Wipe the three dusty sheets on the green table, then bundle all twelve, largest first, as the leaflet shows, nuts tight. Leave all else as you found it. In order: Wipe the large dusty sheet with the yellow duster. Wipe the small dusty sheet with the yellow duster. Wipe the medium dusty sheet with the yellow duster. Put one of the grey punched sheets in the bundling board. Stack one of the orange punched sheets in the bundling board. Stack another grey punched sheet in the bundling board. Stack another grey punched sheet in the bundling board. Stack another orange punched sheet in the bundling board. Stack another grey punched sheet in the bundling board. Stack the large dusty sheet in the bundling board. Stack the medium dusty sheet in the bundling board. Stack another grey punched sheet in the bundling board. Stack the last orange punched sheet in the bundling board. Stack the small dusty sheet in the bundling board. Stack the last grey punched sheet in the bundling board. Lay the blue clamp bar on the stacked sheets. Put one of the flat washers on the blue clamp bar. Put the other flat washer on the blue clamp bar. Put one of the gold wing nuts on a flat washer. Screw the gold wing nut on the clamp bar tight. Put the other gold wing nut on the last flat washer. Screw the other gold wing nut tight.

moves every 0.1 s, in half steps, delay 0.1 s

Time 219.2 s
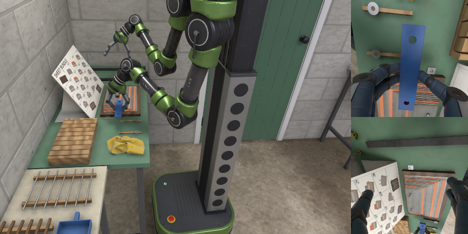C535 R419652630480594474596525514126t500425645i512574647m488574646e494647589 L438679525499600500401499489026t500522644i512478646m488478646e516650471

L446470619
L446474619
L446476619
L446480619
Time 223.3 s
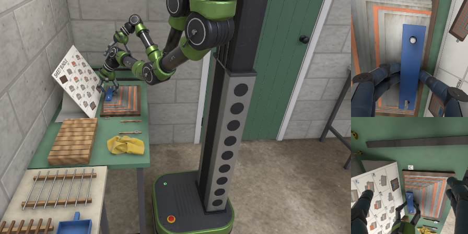C535 R419652630480594474596525514126t500425645i512574647m488574646e494647589 L415684574502600500401502489030t500524645i512477646m488477646e487621509

L504442498t500506500i500494500m500494500
L504436498t500506501i500495500m500495500
L504440498
L502458498
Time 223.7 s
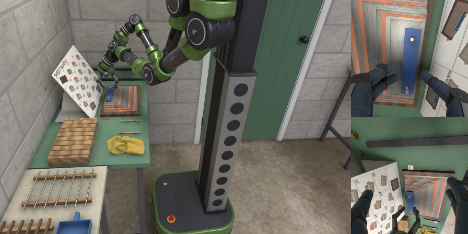C535 R419652630479594474596525514126t500425645i512574647m488574646e494647589 L415675574502600501401502489039t500529645i512472646m488472646e488621509

L502478498m500499500
Lt500501500
hold
hold
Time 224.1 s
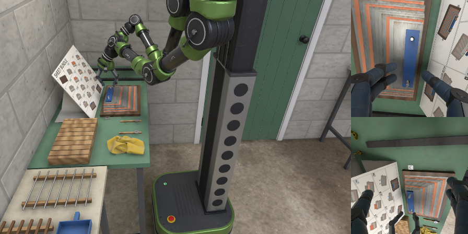C535 R419652630480594474596525514126t500425645i512574647m488574646e494647589 L415670574502600501401502489043t500531645i512471646m488470646e487621509

Lt500503501i500497501m500497501
Lt500513503i500487503m500487503
Lt500526503i500473503m500472503
Lt500534501i500463500m500463500
Lt500530498
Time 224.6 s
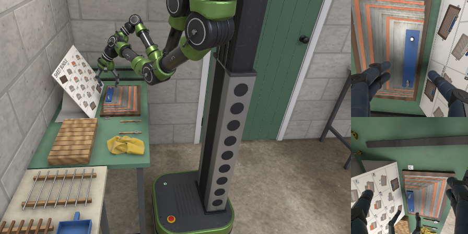C535 R419652630479594474596525514126t500425645i512574647m488574646e494647589 L415670574502600501401502489068t500543648i512458649m488458650e487621509

Lt500520496i500480496m500481496
Lt500510497
Li500495499
hold
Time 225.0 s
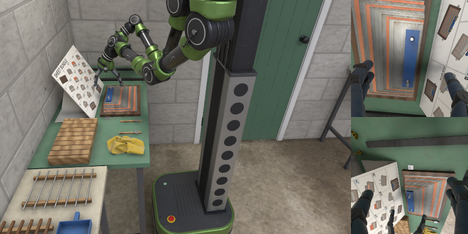C535 R419652630479594474596525514126t500425645i512574647m488574646e494647589 L415670574502600501401502489126t500574646i512427647m488427647e487621509

L511500489t500491500i500509500m500509500
L530504469t500488500i500512500m500513500
L550508446t500488500i500511500m500512500
L568514426t500489500i500510500m500511500
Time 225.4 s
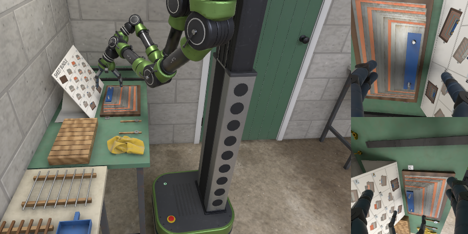C535 R419652630480594474596525514126t500425645i512574647m488574646e494647589 L418671571502600501401502489111t500565646i512436647m488437647e489623508

L579516413t500489500i500511500m500512500
L583518409t500489500i500511500m500512500
L585518407t500489499i500511499m500512499
L585518409498500500500t500489497i500511498m500512494
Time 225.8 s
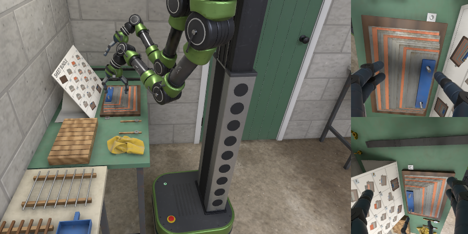C535 R419652630479594474596525514126t500425645i512574647m488574646e494647589 L429673559501600501401501489089t500554646i512447647m488449647e499637496

L585518407t500488492i500512493m500512489
L585518407t500486485i500513487m500513485
L585518407498500500500t500488487i500512486m500511489
L585518409t500489491i500510490m500510494
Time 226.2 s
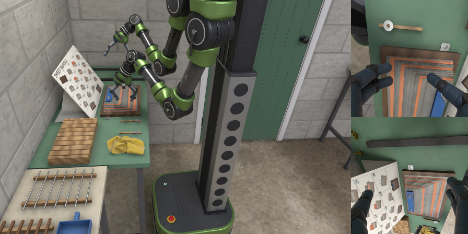C535 R419652630479594474596525514126t500425645i512574647m488574646e494647589 L443676543501600501401501489057t500538638i512462640m488465636e512647481

L579526413t500494497i500509496m500503499
L574540420500500500500t500497499i500503499m500504500
L555554439m500501500
L533562463t500496498i500502499m500504499
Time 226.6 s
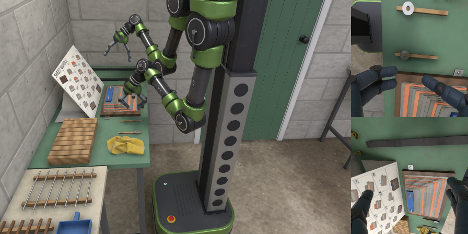C535 R419652630479594474596525514126t500425645i512574647m488574646e494647589 L458682527500600501401500489038t500528630i512473631m488474631e525652466

L515554485t500498499i500501499m500501499
L506534496t500496499i500504499m500503499
Lt500500501i500501500m500500501
Lt500499500i500501500m500501500
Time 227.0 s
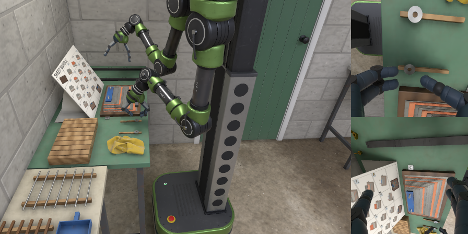C535 R419652630480594474596525514126t500425645i512574647m488574646e494647589 L460690524501600501401501489032t500525628i512475630m488476630e530652459

Lt500501501i500500501m500499501
hold
L502502498m500499500
L500516500498500502500
L498534502
L500540502
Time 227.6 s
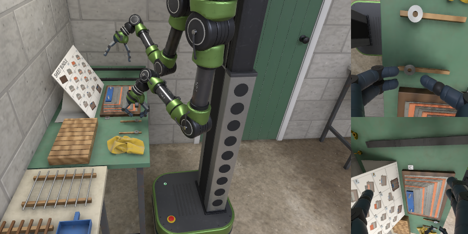C535 R419652630479594474596525514126t500425645i512574647m488574646e494647589 L460691524500600500401500489033t500526629i512475631m488476631e530652459

L500536502
L502522500
hold
hold
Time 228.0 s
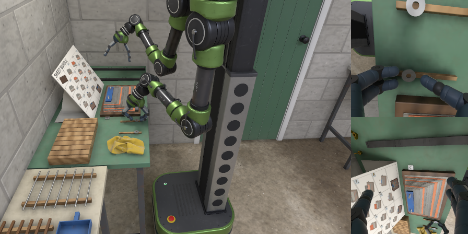C535 R419652630480594474596525514126t500425645i512574647m488574646e494647589 L460697524500600500401500489033t500526629i512475631m488475631e530652459

hold
Lt500496501i500505500m500505500
hold
Lt500496501i500505500m500505500
Lt500495500i500505500m500505500
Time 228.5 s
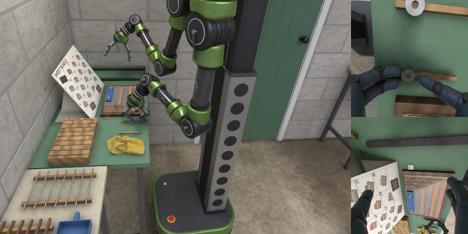C535 R419652630479594474596525514126t500425645i512574647m488574646e494647589 L460697524499600500401499489030t500524629i512478631m488477631e530652459

Lt500495500i500505500m500505500
Lt500495500i500505500m500505500
Lt500496501i500505500m500505500
Lt500496501i500505500m500505500
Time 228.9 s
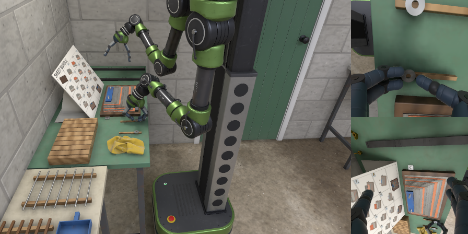C535 R419652630479594474596525514126t500425645i512574647m488574646e494647589 L460697524499600500401499489017t500518629i512484631m488484631e530652459

Lt500496501i500505500m500505500
Lt500496501i500501500m500501500
L504504498t500499500i500502499m500501499
Lt500497498i500503498m500503498
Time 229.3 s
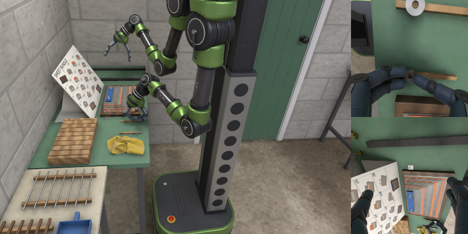C535 R419652630479594474596525514126t500425645i512574647m488574646e494647589 L460697524499600500401499489011t500515630i512487632m488487631e530652459

hold
Li500504498
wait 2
L504494498
L504484498
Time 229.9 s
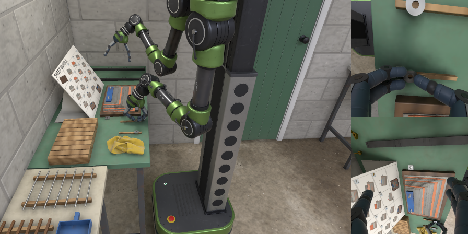C535 R419652630479594474596525514126t500425645i512574647m488574646e494647589 L460697524499600500401499489011t500515629i512487631m488487631e530652459

L502470498
L500456500
L487438511
L470428525
